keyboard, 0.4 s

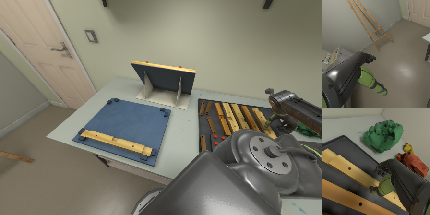R 626 500 352, 0 100 0, 99 0 -16, 47, tips 15 16 125, 21 78 125, 4 78 125, -12 78 122, -27 80 109. L -525 129 -141, 0 100 0, 96 0 -28, 96, tips 15 12 123, 21 -106 124, 4 -106 125, -13 -107 122, -28 -104 102. Base. Head -38 45. Camera 551, 0 71 71, 100 0 0

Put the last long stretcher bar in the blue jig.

R> a5 w4
